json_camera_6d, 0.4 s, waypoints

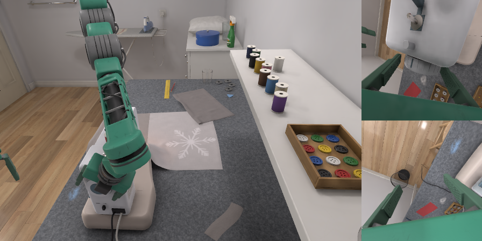R -554 189 679, 3 83 55, 81 -34 47, 104. L -232 190 643, -50 53 69, 84 47 26, 97. Base. Camera 738, -3 -83 -55
{"right": {"position": [-0.554, 0.189, 0.679], "rotation": [-0.584, -0.433, 0.687, 0.811, -0.343, 0.474], "gripper": 0.104}, "left": {"position": [-0.232, 0.190, 0.643], "rotation": [0.187, -0.709, 0.680, 0.844, 0.471, 0.258], "gripper": 0.097}, "base": [0.000, 0.000, 0.000]}

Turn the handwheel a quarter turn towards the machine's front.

{"right": {"position": [-0.554, 0.189, 0.679], "rotation": [-0.584, -0.433, 0.686, 0.811, -0.343, 0.474], "gripper": 0.104}, "left": {"position": [-0.232, 0.190, 0.643], "rotation": [0.187, -0.709, 0.680, 0.844, 0.471, 0.258], "gripper": 0.054}, "base": [0.000, 0.000, 0.000]}
